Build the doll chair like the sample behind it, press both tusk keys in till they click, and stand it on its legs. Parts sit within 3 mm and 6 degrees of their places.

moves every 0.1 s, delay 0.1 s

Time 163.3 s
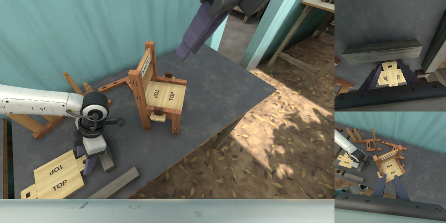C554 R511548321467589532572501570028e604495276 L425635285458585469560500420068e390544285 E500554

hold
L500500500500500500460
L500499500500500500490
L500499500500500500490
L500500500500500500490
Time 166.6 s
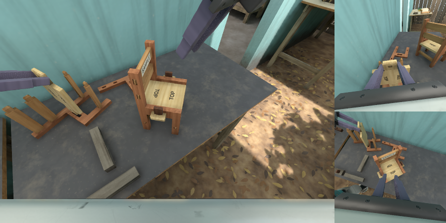C554 R511547321467589532572501570028e604495276 L401580338544552573586500449049e365543213 E500554

hold
hold
hold
L501499499
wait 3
L500505501
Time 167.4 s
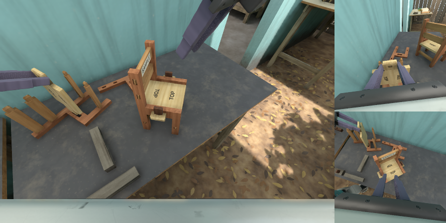C554 R511547321467589532572501570028e604495276 L401580338544552573586500449049e365543213 E500554

L500510501
L500512500
L499512499
L499511500
L500511500
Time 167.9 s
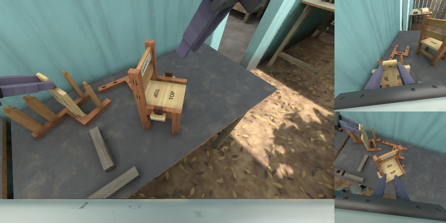C554 R511547321467589532572501570028e604495276 L401585338544552573586500449049e364543214 E500554

L500506500
hold
hold
L500499500500500500512
hold
hold
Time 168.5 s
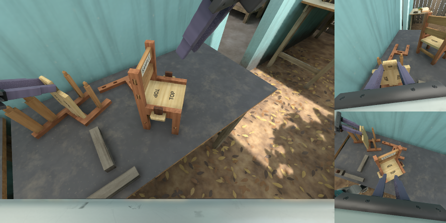C554 R511547321467589532572501570028e604495276 L401587338544552573586500449053e364543214 E500554

hold
L500499499
L498493496
L496484493500501500500
L499474493499502501500
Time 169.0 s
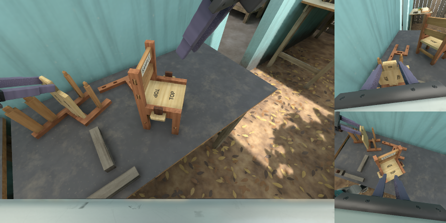C554 R511547321467589532572501570028e604495276 L401585336544552573586500449061e365543213 E500554

L505471496497504502500
L518482507495506504500
L531495519493508506503
L535508525492509506500
L535515525492509506500
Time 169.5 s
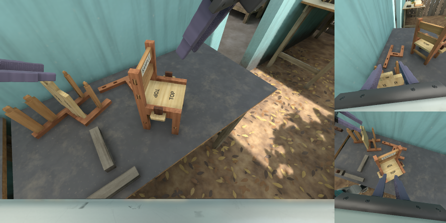C554 R511547321467589533572501570028e604495276 L410576341547562563580501439061e363540221 E500554

L534520522492508506500e506489551
L532522521493506506500e509487548
L532523521493506506500
L532524521493506506500
L531525520493505506500
